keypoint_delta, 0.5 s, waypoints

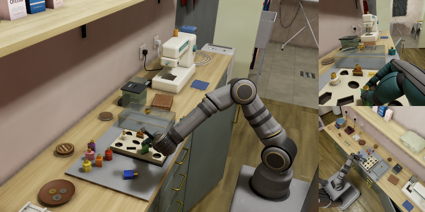R -11 755 1066, -64 66 40, 53 -1 85, 3, tips 13 26 105, 13 47 106, 6 38 54. Base. Camera 845, 3 48 88, 100 -6 0

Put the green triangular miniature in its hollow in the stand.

R501515500502500505497500497t501510497i502490497m500500500 B500500500
